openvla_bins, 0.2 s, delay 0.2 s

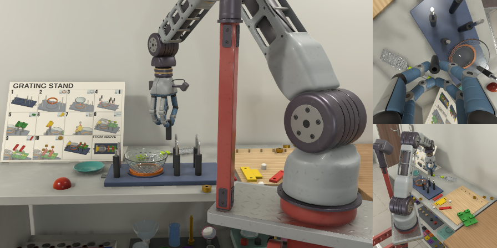R -73 -7 1311, 0 98 22, -46 20 -87, 14, tips 19 -15 146, 18 15 146, -18 6 143, -18 -6 143. Base. Camera 1281, 0 -97 -22

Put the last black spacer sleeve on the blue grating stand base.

91 126 116 128 128 128 0 128 128 128 128 128 128 128 128 128 128 128 128 128 128 128
